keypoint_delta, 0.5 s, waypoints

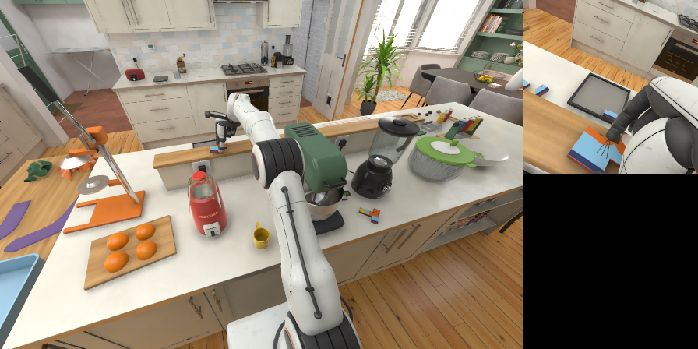R -210 543 834, -26 96 -9, -31 0 95, 31, tips 22 30 176, 22 100 178, 9 64 89, -14 61 79, -31 59 72. Base. Head -17 41. Camera 742, 0 66 75, 100 0 0

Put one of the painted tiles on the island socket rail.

R500498499495501516504501487t502526494i503477494m500500500r500500500l501500501 B500500500 E499500
